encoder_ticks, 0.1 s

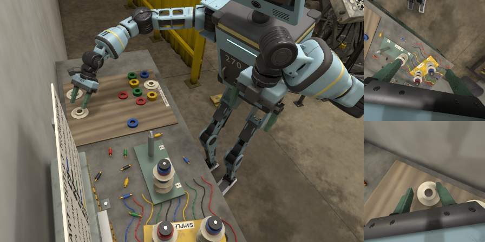R joints 103 49 -101 58 -75 32 -15, 710 -427 897, 62 19 -76, 29 -96 -1, 56. L joints 141 39 -87 78 -71 115 -136, 507 269 1259, 0 0 -100, 0 100 0, 110. Torso joints 451. Base. Camera 1015 463 1755, -51 -44 -74, -72 69 9
3214,2603,900,2704,1195,2417,1882,56,3647,2491,1063,2933,1243,3361,500,110,451,0,0,2048

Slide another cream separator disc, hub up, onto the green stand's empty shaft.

3211,2601,902,2699,1197,2416,1878,56,3647,2491,1063,2933,1242,3361,499,110,451,0,0,2048
